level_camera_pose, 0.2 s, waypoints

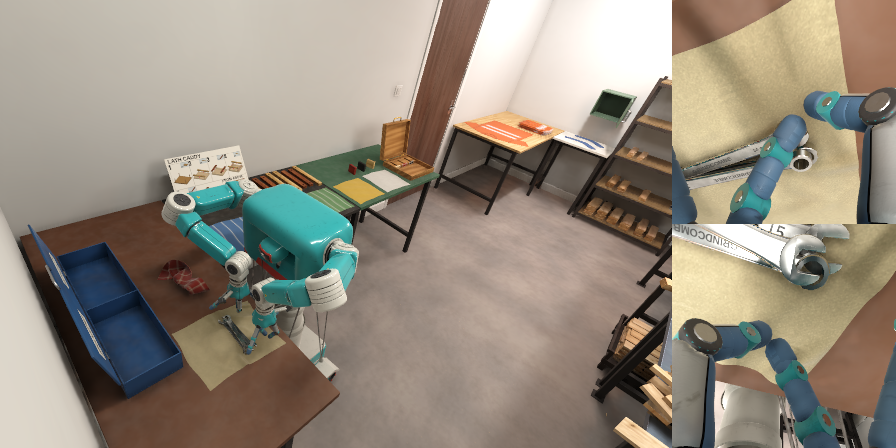R -212 1063 932, -1 100 1, -33 -1 94, 0, tips 0 -19 122, 95 0 110, 0 -6 121, -94 0 111. L -98 1062 819, 0 100 1, 93 0 -36, 3, tips 0 25 121, 94 0 110, 0 9 117, -94 0 110. Base. Camera 1116, 9 56 82, 99 -15 0
R447766483499600501467499594000t500500500i500500500m500500500r500500500 L475766455500600501593500464003t500500500i500500500m500500500r500500500 B500500500

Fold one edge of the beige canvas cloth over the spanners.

R447766483499600501467499594003t500503501i502500499m500507503r498500498 L476766455500600500593500464016t500500502i502500498m500488506r498500498
